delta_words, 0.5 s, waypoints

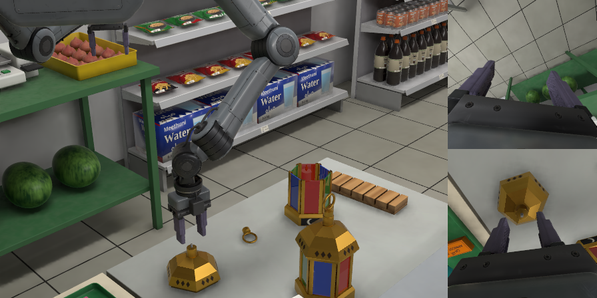R -104 866 1323, 0 100 0, 83 0 55, 50. L -380 571 1946, 0 100 0, -100 0 -7, 94. Base. Camera 998, -1 43 90, 100 3 0

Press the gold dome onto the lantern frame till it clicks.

R left 1 down 20 tipaway 0 L right 0 B500500500
